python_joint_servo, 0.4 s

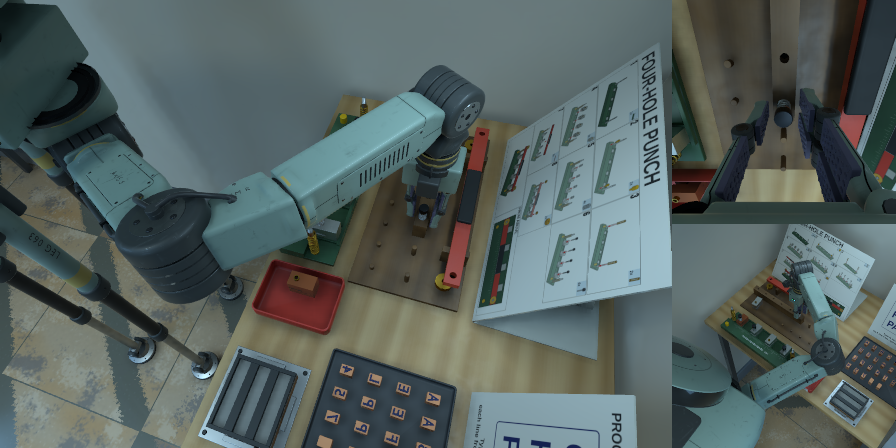R joints 43 107 -91 91 -73 89 -34, 768 39 72, 0 0 -100, 99 -13 0, 31. Torso joints 593. Base. Camera 729 -376 687, -15 50 -85, 98 18 -7
arm.servo_j([0.743, 1.870, -1.592, 1.592, -1.271, 1.546, -0.595])
arm.gripper.move(0.031)
torso.move(0.593)
base.move(0.000, 0.000, 0.000)

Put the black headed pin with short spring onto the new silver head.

arm.servo_j([0.749, 1.869, -1.589, 1.598, -1.273, 1.540, -0.593])
arm.gripper.move(0.000)
